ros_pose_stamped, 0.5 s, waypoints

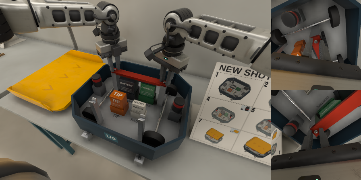R 505 45 170, 0 0 -100, 51 86 0, 20. L 515 268 170, 0 0 -100, 82 -58 0, 19. Base. Head 20 45. Camera 116 28 486, 67 24 -71, 34 -94 0
right_pose: {position: {x: 0.5050, y: 0.0449, z: 0.1696}, orientation: {x: 0.266, y: 0.964, z: -0.001, w: 0.002}}
right_gripper: {position: 0.0196}
left_pose: {position: {x: 0.5149, y: 0.2684, z: 0.1696}, orientation: {x: 0.888, y: 0.460, z: -0.001, w: 0.001}}
left_gripper: {position: 0.0194}
base: {forward: 0.0000, left: 0.0000, turn_left: 0.000}
head: {pan: 0.349, tilt: 0.784}

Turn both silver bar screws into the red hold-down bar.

right_pose: {position: {x: 0.5051, y: 0.0449, z: 0.1696}, orientation: {x: 0.604, y: 0.797, z: -0.002, w: 0.001}}
right_gripper: {position: 0.0000}
left_pose: {position: {x: 0.5149, y: 0.2689, z: 0.1700}, orientation: {x: 0.995, y: 0.101, z: -0.001, w: 0.001}}
left_gripper: {position: 0.0000}
